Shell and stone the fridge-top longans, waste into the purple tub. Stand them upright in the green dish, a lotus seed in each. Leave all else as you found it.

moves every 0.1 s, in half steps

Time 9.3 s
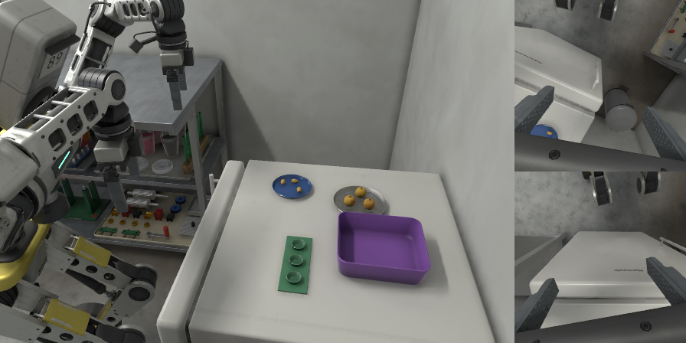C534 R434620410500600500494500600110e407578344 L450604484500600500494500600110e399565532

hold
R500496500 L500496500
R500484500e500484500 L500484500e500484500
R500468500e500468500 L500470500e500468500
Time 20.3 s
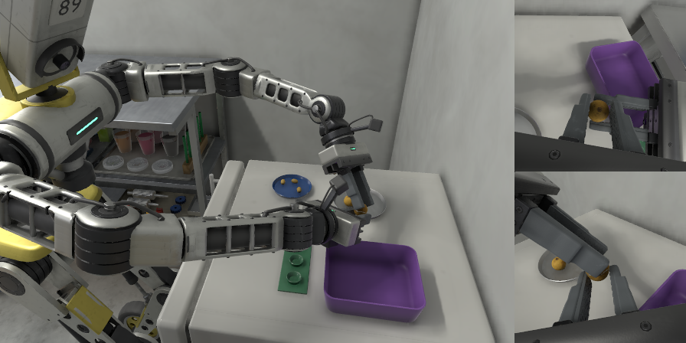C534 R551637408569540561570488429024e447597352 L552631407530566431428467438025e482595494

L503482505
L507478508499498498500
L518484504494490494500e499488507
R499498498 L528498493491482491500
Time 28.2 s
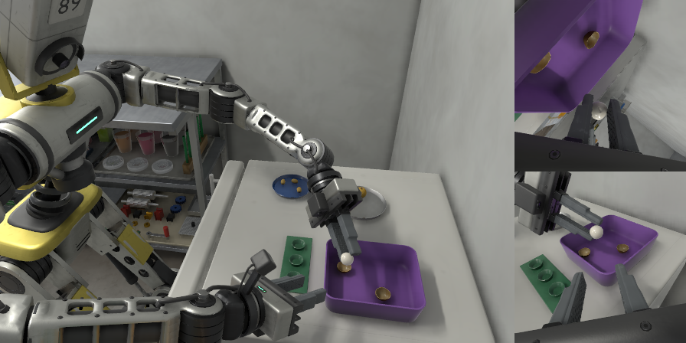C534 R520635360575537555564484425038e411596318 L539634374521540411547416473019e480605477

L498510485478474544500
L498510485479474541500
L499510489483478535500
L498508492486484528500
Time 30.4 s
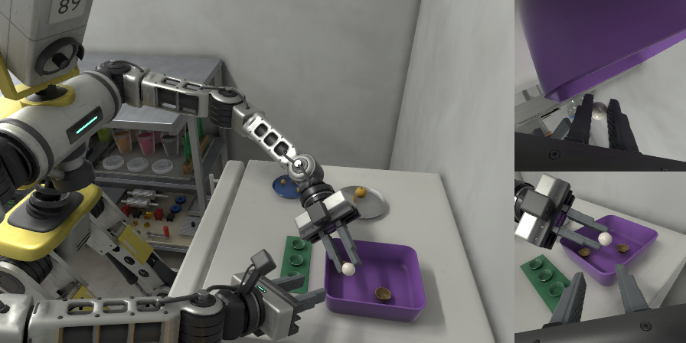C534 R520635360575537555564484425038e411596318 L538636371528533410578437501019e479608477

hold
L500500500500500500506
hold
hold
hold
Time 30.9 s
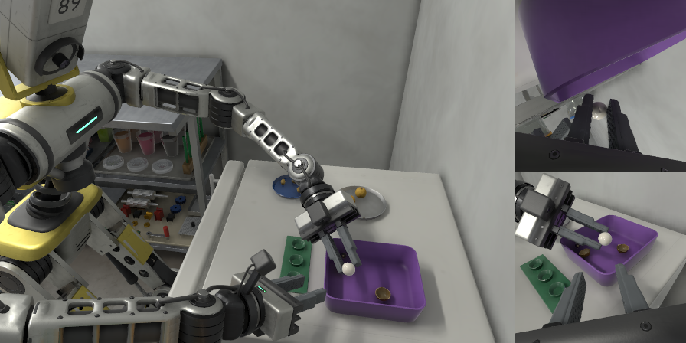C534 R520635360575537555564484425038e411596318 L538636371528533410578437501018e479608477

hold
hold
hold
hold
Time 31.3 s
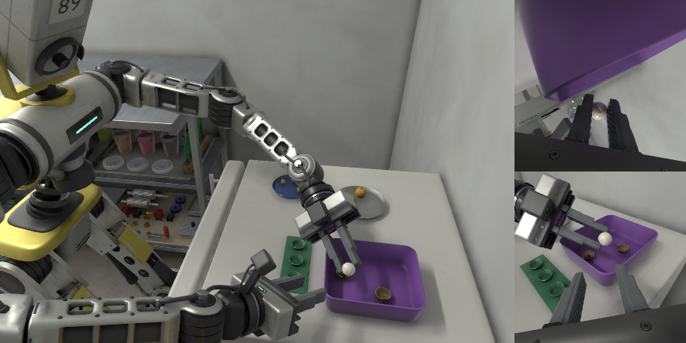C534 R520635360575537555564484425038e411596318 L538636371528533410578437501018e479608477

hold
hold
L494494501508508489508
L488488502514518476500
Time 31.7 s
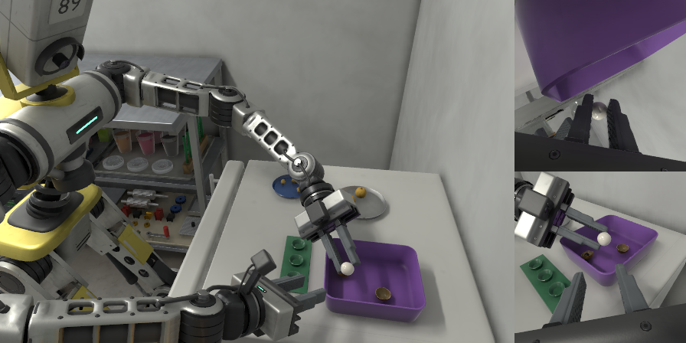C534 R520635360575537555564484425038e411596318 L537636371526535410574433496019e479607477

L481484503521526468500
L478482505525530463500
L476482506526532460500
L479484507525532459500
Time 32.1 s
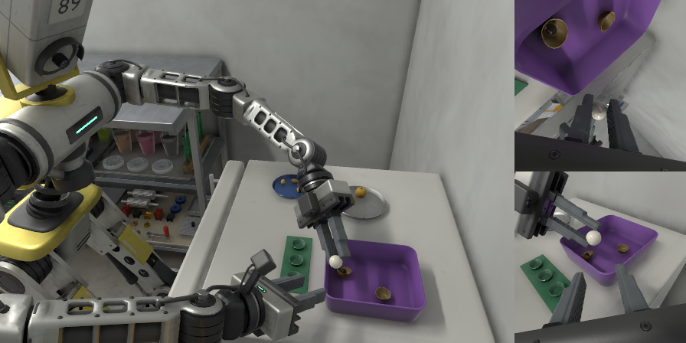C534 R520635360575537555564484425038e411596318 L533632372518545412549419468019e480601478

L478492505525532459500
L476496506527532458500
L479500507527532458500
L480504509526530460500
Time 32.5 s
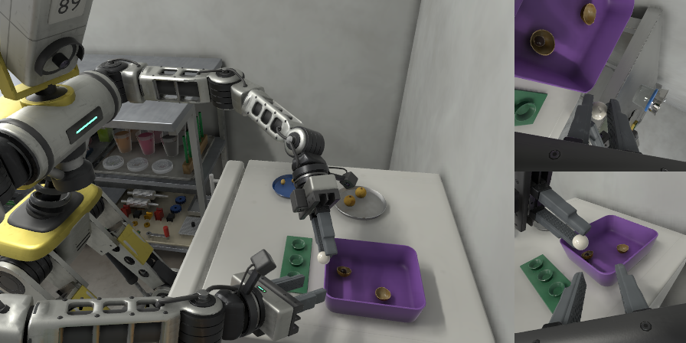C534 R520635360575537555564484425038e411596318 L528631374514557419512418444019e480596478

L479506507526530460500
L479504507525532459500
L479504507527532458500
L482506508528532459500
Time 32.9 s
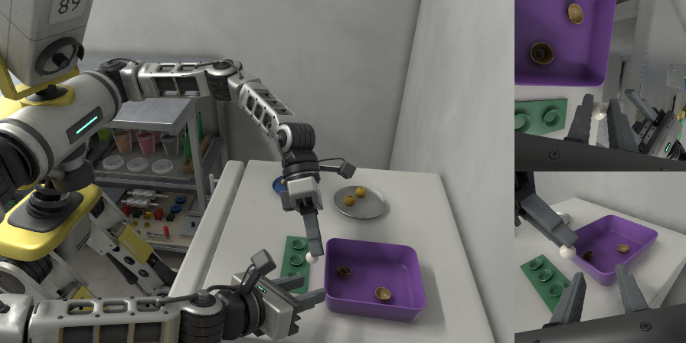C534 R520635360575537555564484425038e411596318 L524632376515568428474433431019e480590478

L482506508526532460500
L482510510526532460500
L484514509525530459500
L484518509525530459500e493470492
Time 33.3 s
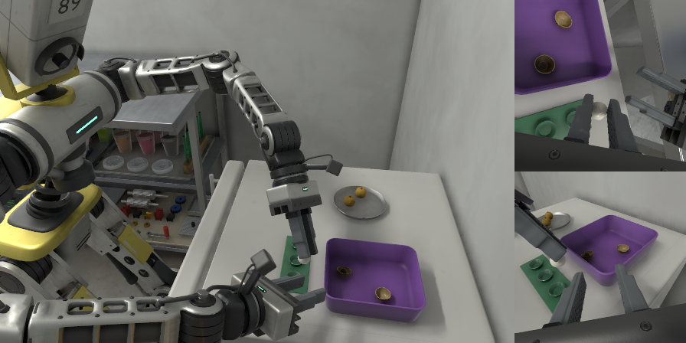C534 R520635360575537555564484425038e411596318 L520635377521576438441460430019e479585477

L482522508525532459500e491466491
L483524507526532460500e491474489
L486524508524528464500
L489522506519522469500
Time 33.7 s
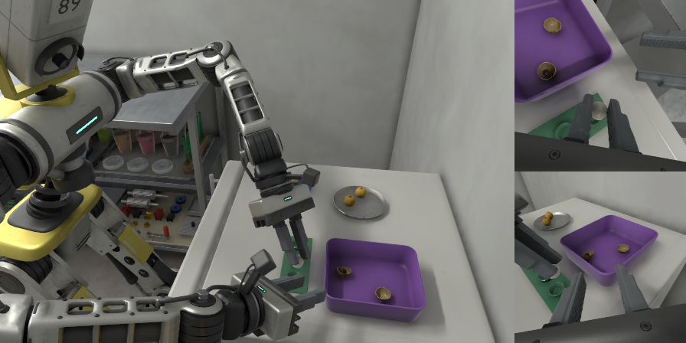C534 R520635360575537555564484425038e411596318 L517640379531579446419492442019e478579475

L491524505512514480500
L494524501506508490500
L498516501
hold
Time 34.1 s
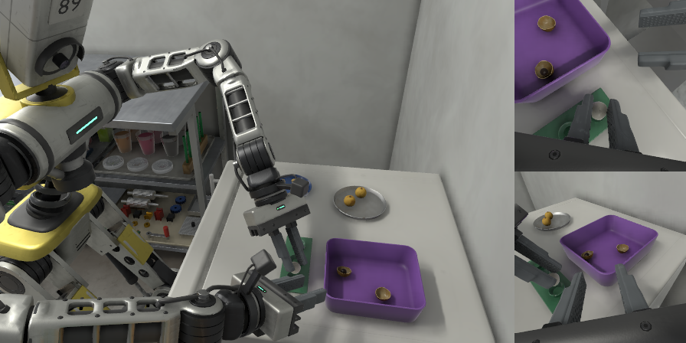C534 R520635360575537555564484425038e411596318 L516644379533579448416500446019e477578474

hold
hold
L500512500
L500524500
L499526498
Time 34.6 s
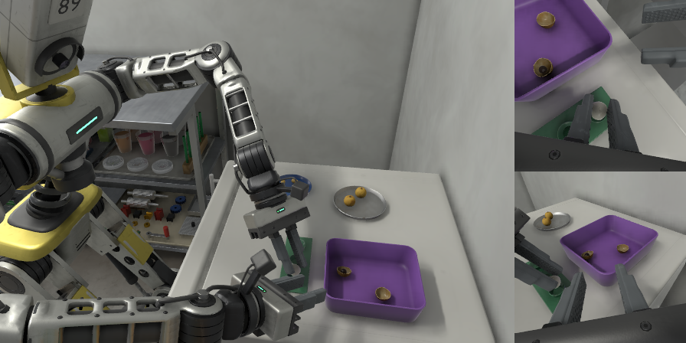C534 R520635360575537555564484425038e411596318 L516646379533579448416500446019e477580473

L497520499
L498512501502500499500
hold
hold
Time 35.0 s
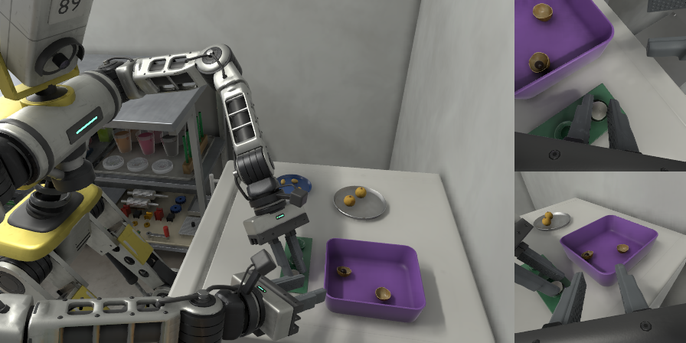C534 R520635360575537555564484425038e411596318 L516649379534579448416500446019e477581472

hold
L500498500500500500510
L500500500500500500509
L500500500
hold
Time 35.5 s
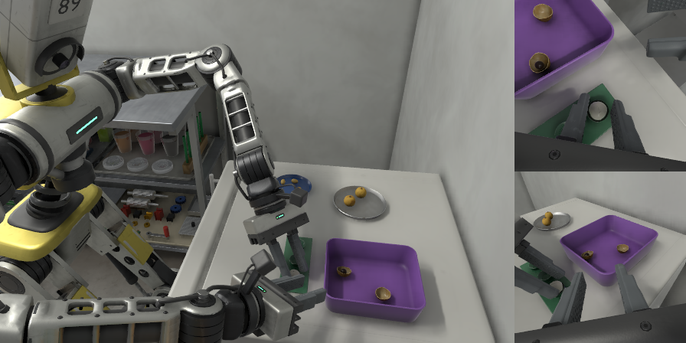C534 R520635360575537555564484425038e411596318 L516649379534579448416500446028e477581472

hold
hold
hold
hold
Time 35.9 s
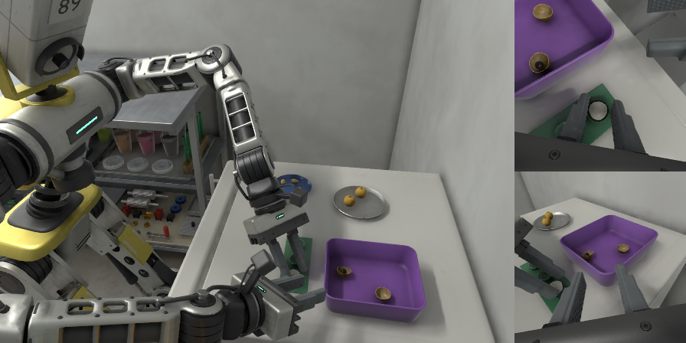C534 R520635360575537555564484425038e411596318 L516649379534579448416500446028e477581472

L500482500500500500508
L503464505
L516454530
L533458555500502500500
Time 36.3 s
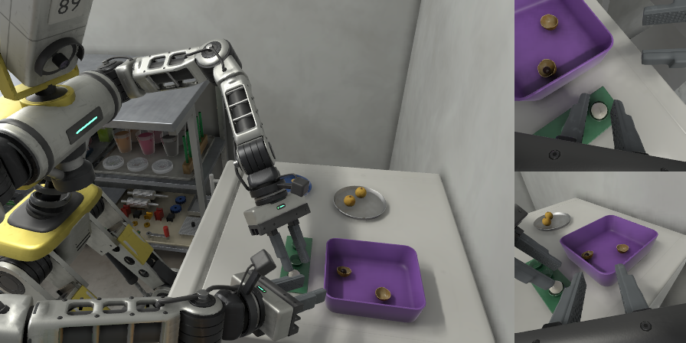C534 R520635360575537555564484425038e411596318 L517643382534579448416500446028e477578476

L544468576
L551482588501504502500
L554490594501506502500
L555498595
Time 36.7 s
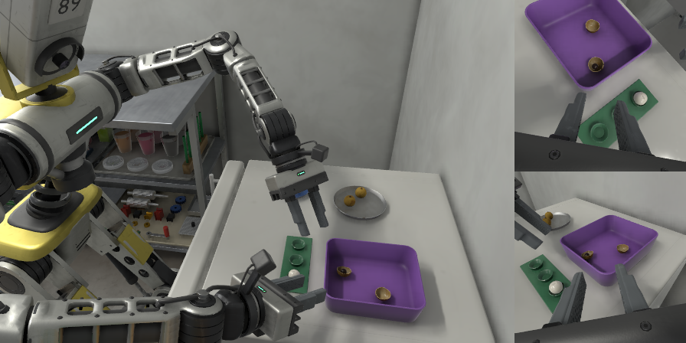C534 R520635360575537555564484425038e411596318 L527638400532579448414500448036e480578492

L552500595500504500500
L552502595500504500500
L554506594500504500500
L554510594500504500500
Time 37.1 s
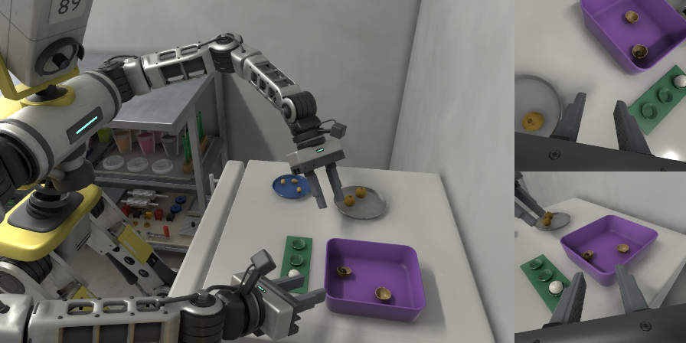C534 R520635360575537555564484425038e411596318 L539638420530579447413500451036e480584507

L550512587500504500500
L545514578
L535512559500502500500
L522510540
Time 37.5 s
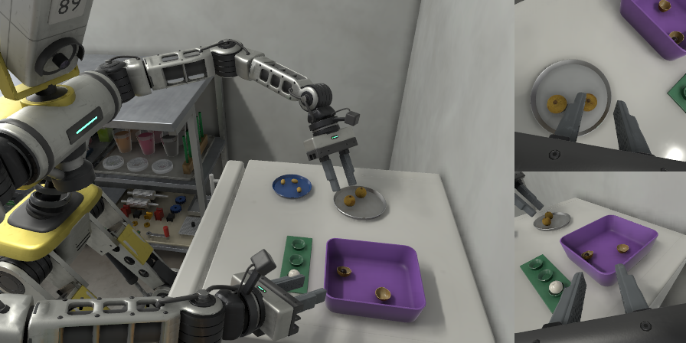C534 R520635360575537555564484425038e411596318 L548641437529579446412500453036e479590515

L511506519
hold
hold
hold
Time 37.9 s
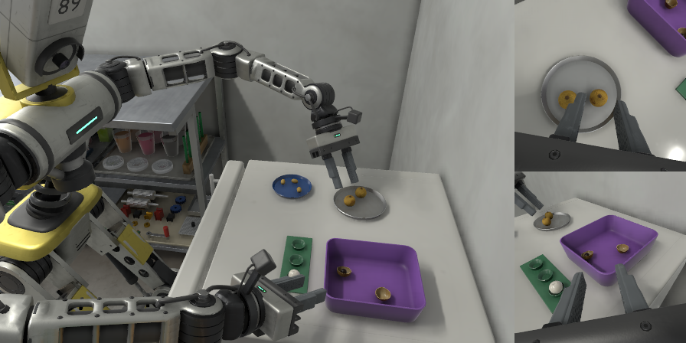C534 R520635360575537555564484425038e411596318 L550642439529579446412500453036e479591515

L505516488500512500500
L511530478500524500500
L512536475500526500500
L508526482499520498500
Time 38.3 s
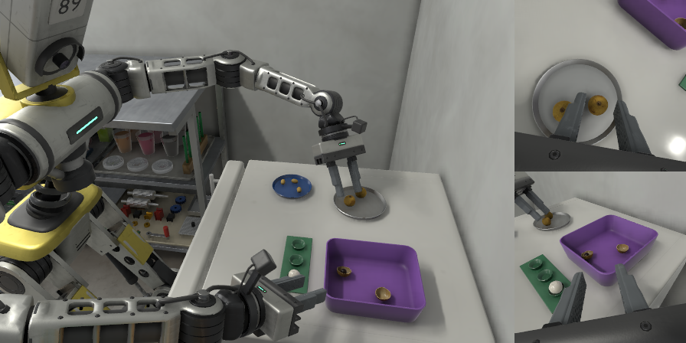C534 R520635360575537555564484425038e411596318 L551647436521579442406500465036e481596509

R500498500 L504514491
L503506496502504499500
hold
L500500500500500500500
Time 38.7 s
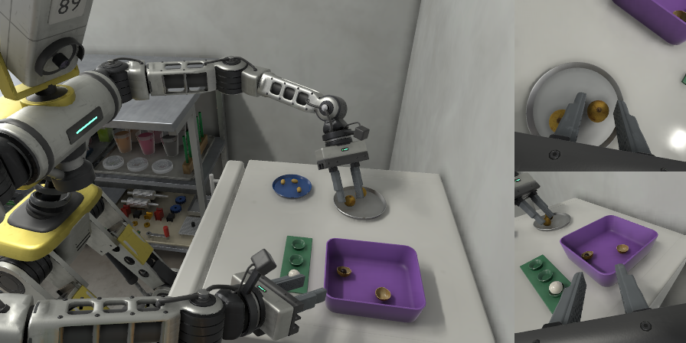C534 R520635360575537555564484425038e411596318 L552649434519579442405500470036e481598505

L501500502500498500487
hold
L500500500500500500500
hold
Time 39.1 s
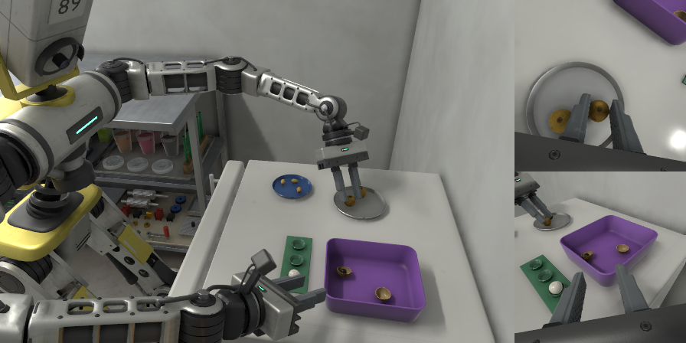C534 R520635360575537555564484425038e411596318 L552649434519579442405500470025e481598506

hold
L500500500500500500497
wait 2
R519492522 L499478498
R540486549 L498458492498498501500
R557488571 L495448466493492504500
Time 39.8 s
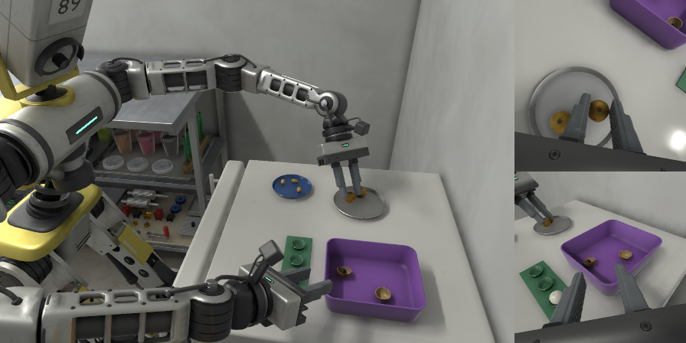C534 R525633365575537555564484425038e415594320 L552644434519579441405500469025e481596506

R566500578 L489454438489486509500e501472477
R565512576 L483456411485484510500
R556520569 L481462403482480512500
R542520552 L482464400481478511500
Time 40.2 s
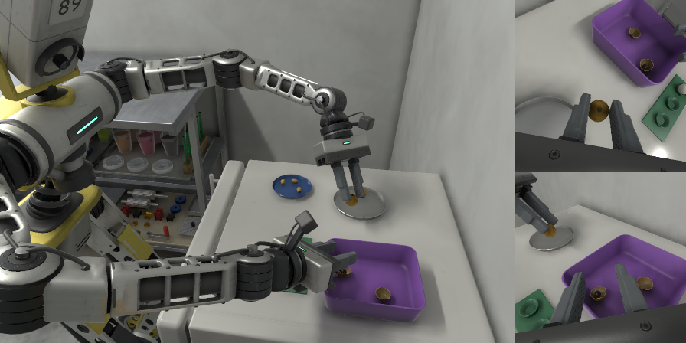C534 R538635381574537555564484425038e430595331 L549635417521574436410489458025e482591499

R527518533 L482464400481480511500
R512512514 L481464399482480512500
L483470402482480512500
L482486414484482509500
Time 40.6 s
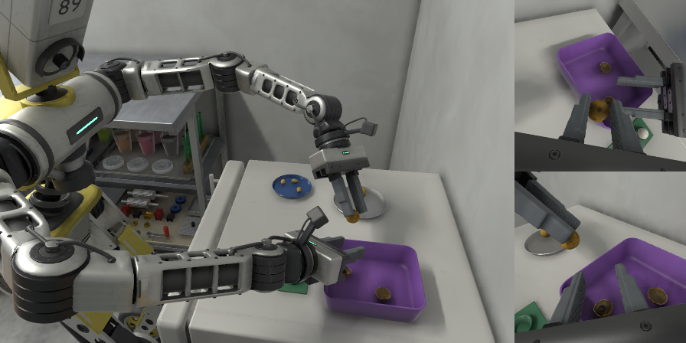C534 R542637386575537555564484425038e434598335 L545628395525567430419475448025e481589487

L485504431488486507500
L489520456
L496528480498498501500
L499518494
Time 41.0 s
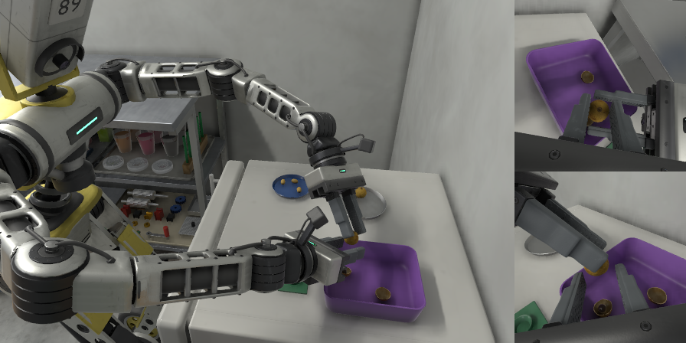C534 R542637386575537555564484425038e434598335 L542631385527564428423470444025e481591480

L499506498
hold
hold
hold
R500500500500500500483
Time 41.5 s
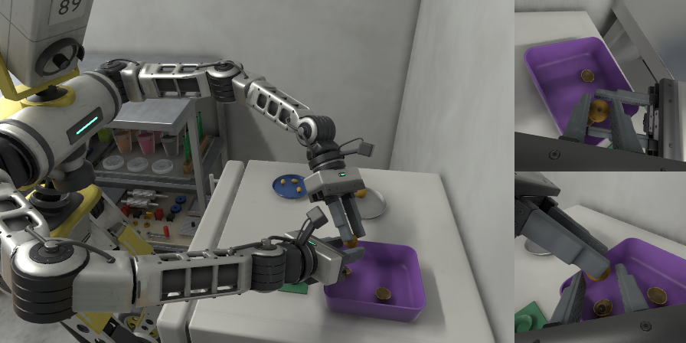C534 R542637386575537555564484425038e434598335 L542632385528563428423470444025e480592479

hold
hold
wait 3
L501496502
L502490504
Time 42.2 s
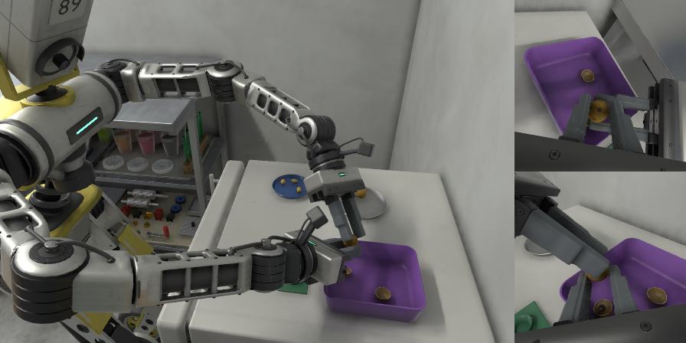C534 R542637386575537555564484425024e434598334 L542631385528563428423470444025e481591479

L504482507
L507478508497498499500
L517484502494490497500
L528498493489482492500
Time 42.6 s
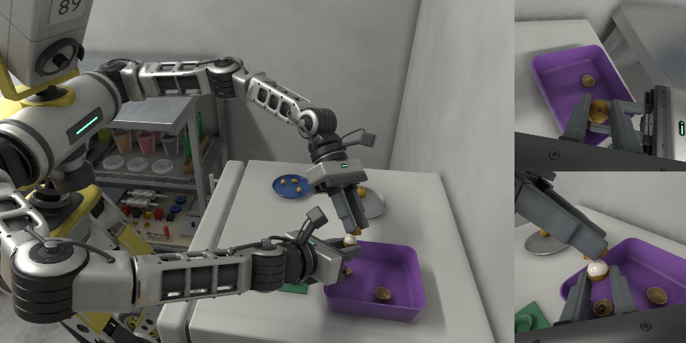C534 R542637386575537555564484425024e434598335 L544627386531562427424469442025e481590481

L538514486487474489500
L541524484486470487500
L537522484484472488500
L527516487487478489500
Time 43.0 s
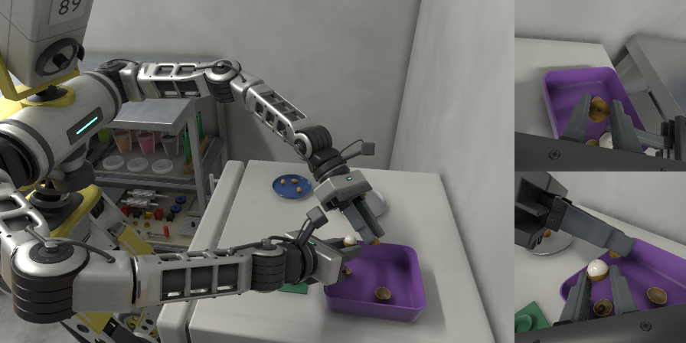C534 R542637386575537555564484425024e434597335 L552631383549551429434469431025e480591476

L517508493
hold
hold
hold
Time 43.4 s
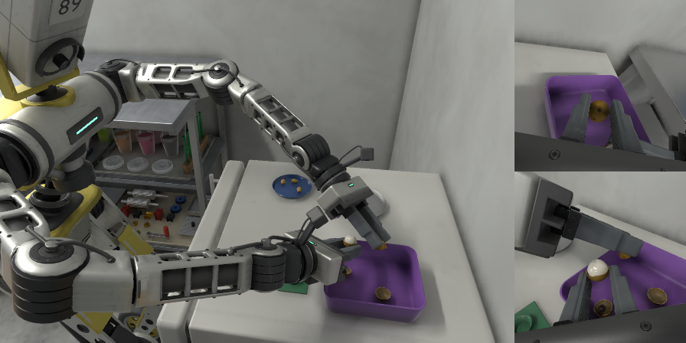C534 R542637386575537555564484425024e434597335 L554632382554547431437469429025e479590474

L500500500500500500506
hold
hold
hold
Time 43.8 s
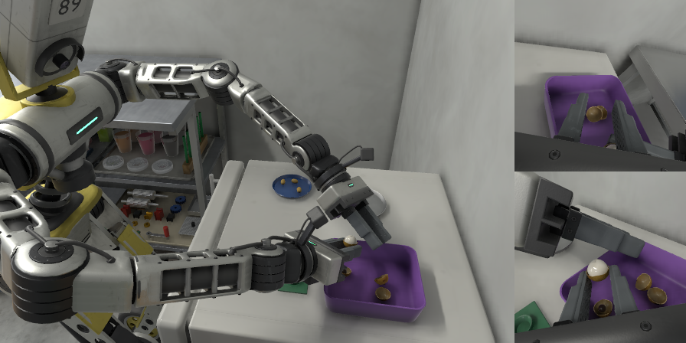C534 R542637386575537555564484425024e434598335 L554632382554547431437469429031e479590474

hold
hold
hold
hold
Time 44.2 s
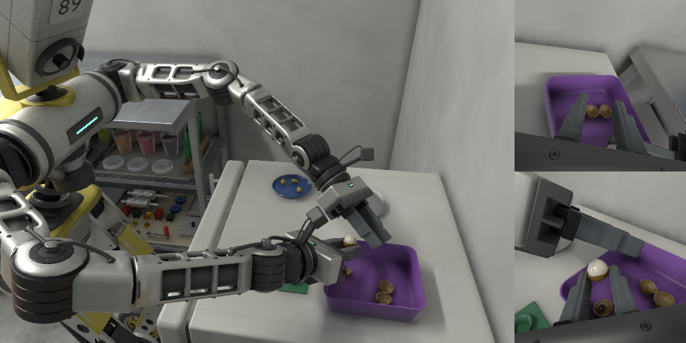C534 R542637386575537555564484425024e434598335 L554632382554547431437469429031e479590474

hold
L485494506505508504500
L470486512510520510500
L460476518516528512500
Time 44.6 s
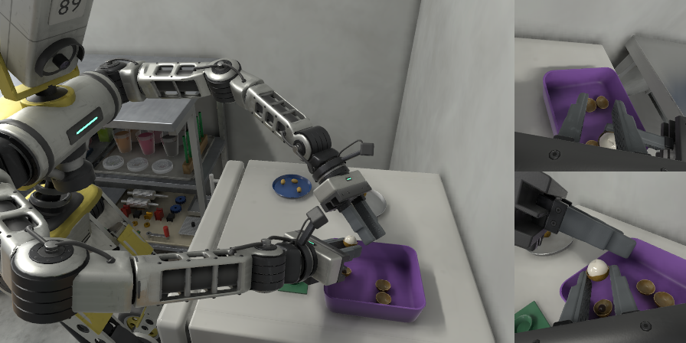C534 R542637386575537555564484425024e434598334 L550630384545553429432469434031e480590477

L455478518517532514500
L460490511513528511500
L468508504509520509500
L480520497506510506500
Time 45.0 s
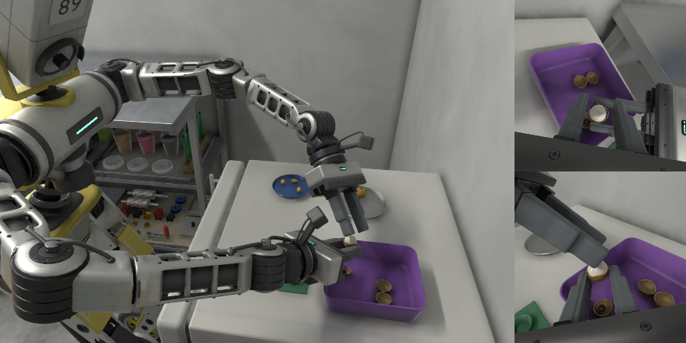C534 R542637386575537555564484425024e434598335 L543629386528562427423469444031e481591481

L492522493
L499516494
L501506497
L500500500
hold
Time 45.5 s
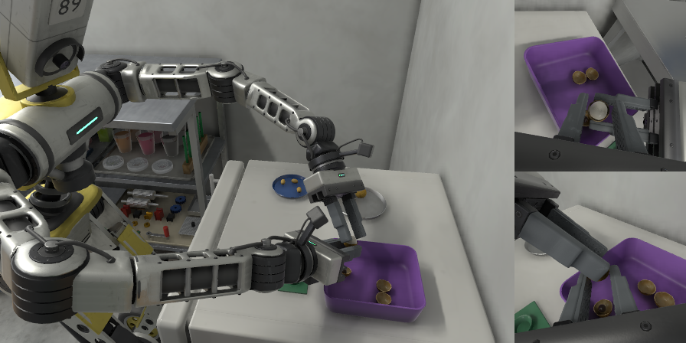C534 R542637386575537555564484425024e434598335 L542632385528563427423469444031e481592480

L500500500502500499497
hold
L500500500500500500497
hold
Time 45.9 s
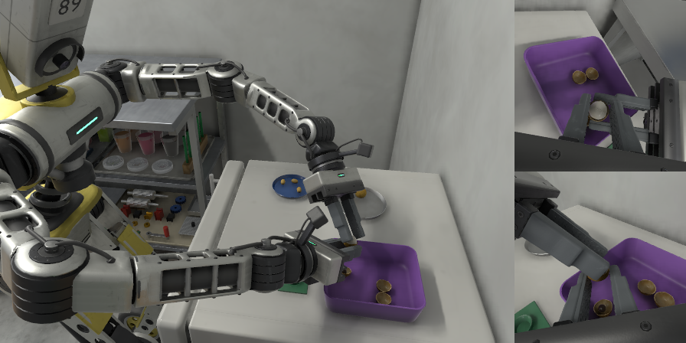C534 R542637386575537555564484425024e434598335 L542632385528563428423469444025e481592480

L500500500500500500497
L500500500
L500500500500500500497
hold
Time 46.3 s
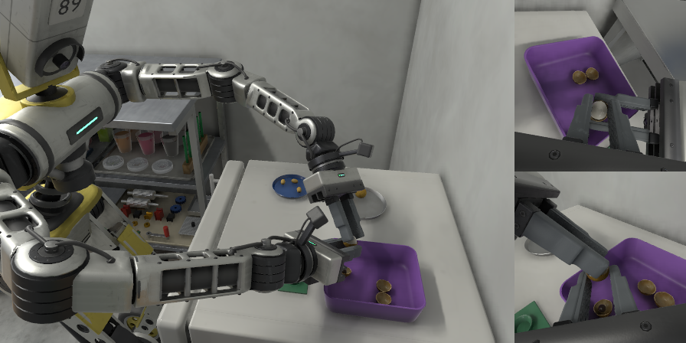C534 R542637386575537555564484425024e434598334 L542632385528563428423469444020e481592480

L500500500500500500497
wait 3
L500498500
L500496500
L501496502
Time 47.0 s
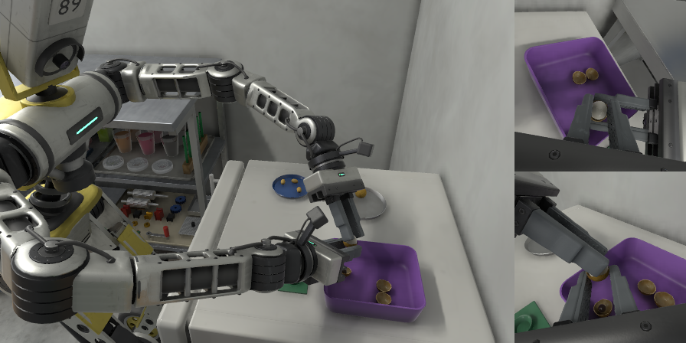C534 R542637386575537555564484425024e434598335 L542632385528563428423469444019e481592480

L501494502
L503486505
L502478508
L503474510
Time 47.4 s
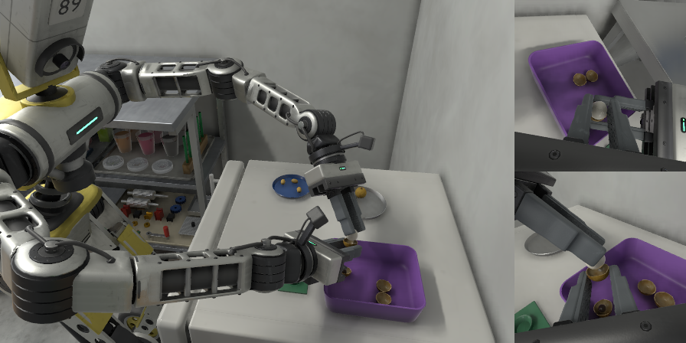C534 R542637386575537555564484425024e434598335 L542628386528563428423469444019e481591481

L504474507
L503484505
hold
hold
hold
